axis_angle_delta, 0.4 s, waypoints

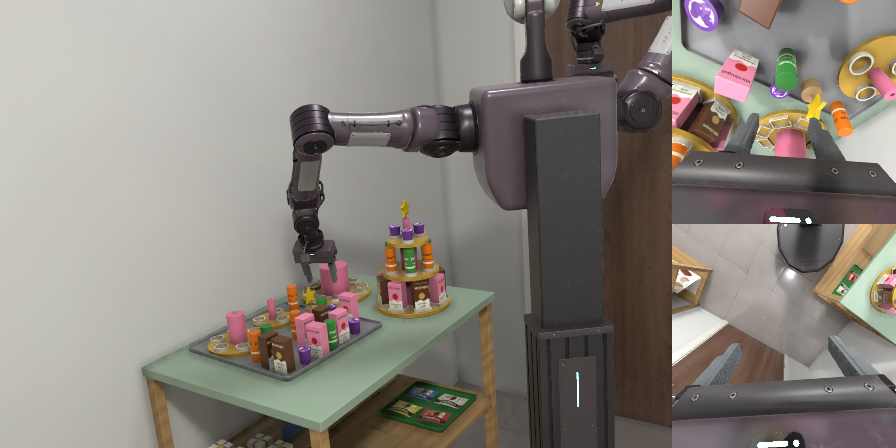R 374 -236 522, 0 0 -100, 0 100 0, 110. L 320 544 134, 39 -11 -91, 29 96 1, 62. Base. Camera -1534 467 730, 97 1 -23, -1 -99 -10

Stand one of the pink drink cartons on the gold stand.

right position: 0.0 0.0 0.0; rotation: -0.63 0.77 -0.10 0.1
left position: -15.2 1.0 -0.9; rotation: 0.00 0.01 -1.00 12.0
base: 0.0 0.0 0.0
